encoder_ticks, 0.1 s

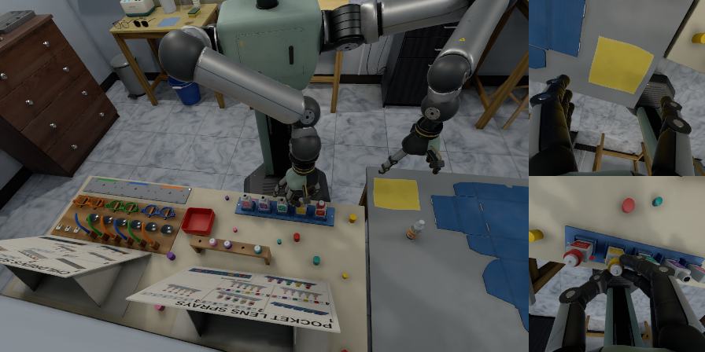R joints 115 -6 -121 92 -59 24 -89, 481 60 860, 0 -5 -100, 10 -99 5, 10, tips 0 -15 144, 23 13 146, 0 13 146, -23 77 145. L joints 138 68 -141 121 -77 11 -130, 418 393 890, -1 0 -100, 4 -100 0, 126, tips 0 76 145, 23 -74 147, 0 -74 147, -23 -74 147. Torso joints 648. Base. Camera 916 24 1557, -60 -9 -79, 1 99 -12
3361,1984,677,3096,1376,2322,1038,10,0,-15,144,23,13,146,0,13,146,-23,77,145,3614,2821,448,3428,1166,2173,564,126,0,76,145,23,-74,147,0,-74,147,-23,-74,147,648,0,0,2048

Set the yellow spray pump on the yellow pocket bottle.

3322,1990,715,3061,1323,2317,1341,0,0,-7,142,23,6,143,0,9,144,-23,78,145,3612,2821,447,3427,1168,2171,564,126,0,76,145,23,-74,147,0,-74,147,-23,-74,147,649,0,0,2048
